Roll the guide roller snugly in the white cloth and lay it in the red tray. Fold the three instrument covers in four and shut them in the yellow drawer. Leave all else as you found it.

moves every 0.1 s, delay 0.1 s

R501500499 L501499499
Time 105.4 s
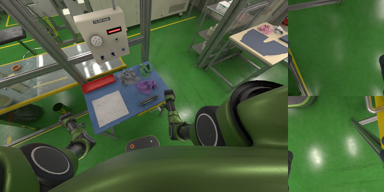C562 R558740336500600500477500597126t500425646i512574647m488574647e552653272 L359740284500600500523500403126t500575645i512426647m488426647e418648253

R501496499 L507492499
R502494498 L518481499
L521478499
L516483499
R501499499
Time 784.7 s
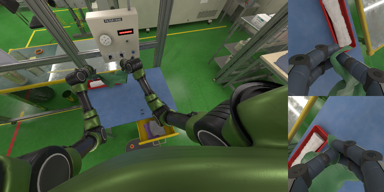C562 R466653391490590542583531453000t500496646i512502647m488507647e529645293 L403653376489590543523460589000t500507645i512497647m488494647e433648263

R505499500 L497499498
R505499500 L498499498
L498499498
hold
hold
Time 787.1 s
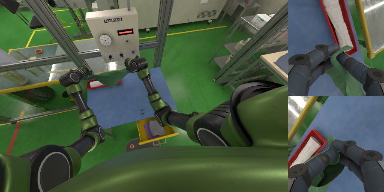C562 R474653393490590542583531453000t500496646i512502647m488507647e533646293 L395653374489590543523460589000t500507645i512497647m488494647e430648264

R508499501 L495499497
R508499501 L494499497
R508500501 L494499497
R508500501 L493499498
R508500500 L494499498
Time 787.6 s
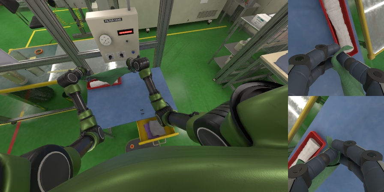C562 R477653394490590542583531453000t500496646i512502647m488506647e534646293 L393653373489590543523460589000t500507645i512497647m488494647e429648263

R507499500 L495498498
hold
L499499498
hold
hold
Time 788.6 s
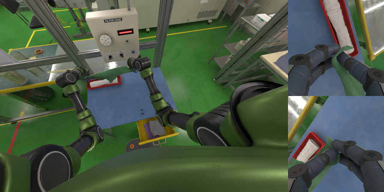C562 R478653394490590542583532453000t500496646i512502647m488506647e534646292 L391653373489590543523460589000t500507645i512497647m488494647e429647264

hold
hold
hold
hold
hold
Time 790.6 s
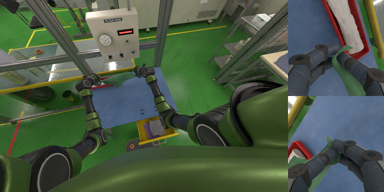C562 R488681401490590542583531453000t500496646i512502647m488506647e540648289 L402681380489590542530462588000t500507645i512497647m488494647e434649261

R508530498 L507530498
R506531492 L505530492
R505531488 L505530487
R505530484 L504530484
R505528482 L504529482
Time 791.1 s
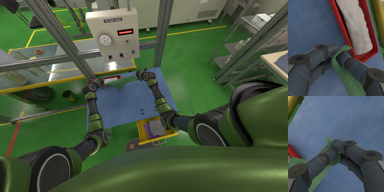C562 R491694400490590542583531453000t500496646i512502647m488506647e541649286 L405693379490590542530462588000t500507645i512497647m488494647e435650257

R505528480 L505528480
R505527479 L505527479
R506527478 L506527478
R506526477 L505526477
R506526477 L505526476
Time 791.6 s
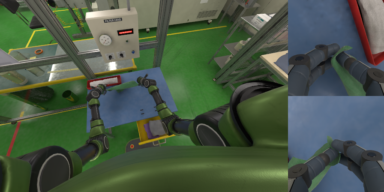C562 R493706392490590542583531453000t500496646i512502647m488506647e544652278 L407706371490590542530462588000t500507645i512497647m488494647e438652250

R506525476 L506525476
R506525476 L506524476
R507524475 L506523475
R507523474 L506522474
R507522473 L507522473
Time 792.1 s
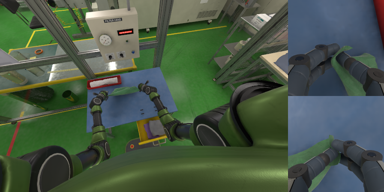C562 R495716382490590543583531453000t500496646i512502647m488506647e547653271 L409716361490590542530462588000t500507645i512497647m488494647e440654242

R507521473 L507521472
R507519473 L507520473
R505513481 L504513480
R503506489
hold
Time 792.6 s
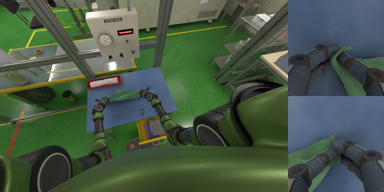C562 R497724372490590543583532453000t500496646i512502647m488506647e549654264 L412724351490590542530462588000t500507645i512497647m488494647e443654236

L500500500
L500500500
hold
hold
R499491506502500500500 L499491505502500500500
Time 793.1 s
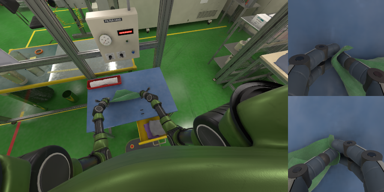C562 R497724372490590542583531453000t500496646i512502647m488506647e549654264 L412724351490590542530462588000t500507645i512497647m488494647e443654236

R498483513504500501500 L498483512504500501500
R497475520506500501500 L496475519505500501500
R497474521506500501500 L496474521506500502500
R497473521506500501500 L496473521506500502500
R497473521506500501500 L496473520506500502500
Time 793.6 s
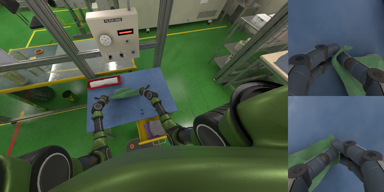C562 R496716379489587548582536456000t500496646i512502647m488506647e549654266 L410716358488587548531457585000t500507645i512497647m488494647e442654238

R496473521506500501500 L496473520506500501500
R496473521507500502500 L495473521507501501500
R496474521507500502500 L495474521507501501500
R496474521508500502500 L495474521508500502500
R496474521508500501500 L495474521508500502500
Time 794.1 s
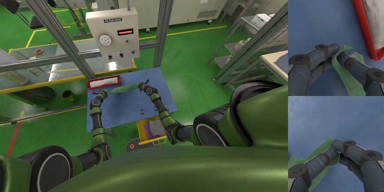C562 R494705389486581556581542459000t500496646i512502647m488506647e547653270 L408705367487582556532450581000t500507645i512497647m488494647e441654242

R495475521507500502500 L495475521508500502500
R495475522507500502500 L494474522507500502500
R495476523507500502500 L494475523507500502500
R495477523507500501500 L494476523507500502500
R495478522507500501500 L495478523507500502500
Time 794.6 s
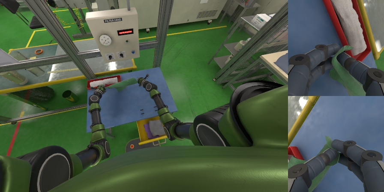C562 R492695398485575564580547464000t500496646i512502647m488506647e545652275 L406695377484575564534443575000t500507645i512497647m488494647e439653248

R496484516505500501500 L496485515505500501500
L498491508
R500496502
hold
hold
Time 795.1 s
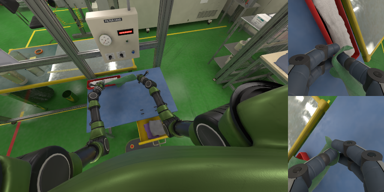C562 R491691402484572567580550466000t500496646i512502647m488506647e544652278 L405691382484572567534440572000t500507645i512497647m488494647e438652250

hold
hold
hold
hold
hold
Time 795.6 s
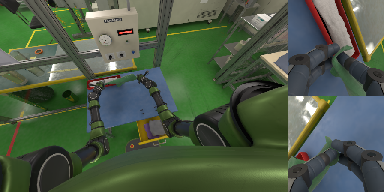C562 R491691402484572567580550466000t500496646i512502647m488506647e544652278 L405691382484572567534440572000t500507645i512497647m488494647e438652250

hold
hold
hold
hold
hold
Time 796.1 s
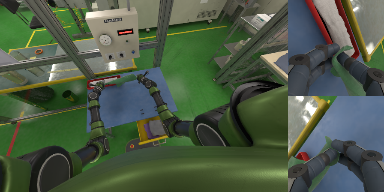C562 R491691402484572567580550466000t500496646i512502647m488506647e544652278 L405691382484572567534440572000t500507645i512497647m488494647e438652250

hold
hold
hold
hold
hold
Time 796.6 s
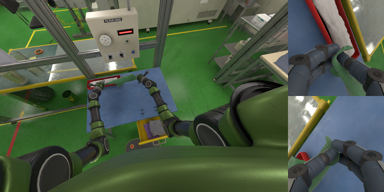C562 R491691402484572567580550466000t500496646i512502647m488506647e544652278 L405691382484572567534440572000t500507645i512497647m488494647e438652250

hold
hold
hold
R502493502501500500500 L501493502501500500500
R503487504502500501500 L503487504502500500500
R504482507 L503481507503500501500
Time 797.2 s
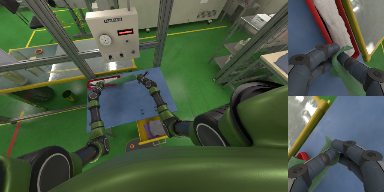C562 R491690403484572568580550466000t500496646i512502647m488506647e544652278 L405690382484572568534440572000t500507645i512497647m488494647e438652251

R504481508502500501500 L503480507
R504481509502500500500 L503481509502500501500
R503482510503500500500 L502482510502500500500
R501483511503500501500 L501483511503500500500
R499485513503500501500 L499484512503500501500
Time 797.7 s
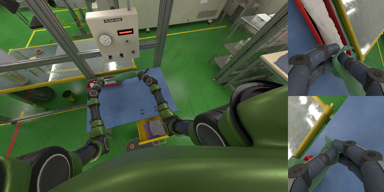C562 R492683407483570570579552468000t500496646i512502647m488506647e544651281 L406683386483570570534438570000t500507645i512497647m488494647e437652253

R498486514503500501500 L497486513503500501500
R498487514 L496487514503500501500
R498490510502500500500 L497490510
hold
hold
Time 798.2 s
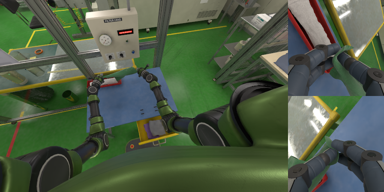C562 R491678412482567572579553470000t500496646i512502647m488506647e543650284 L405678391483567572535436568000t500507645i512497647m488494647e436651257

hold
hold
hold
hold
hold
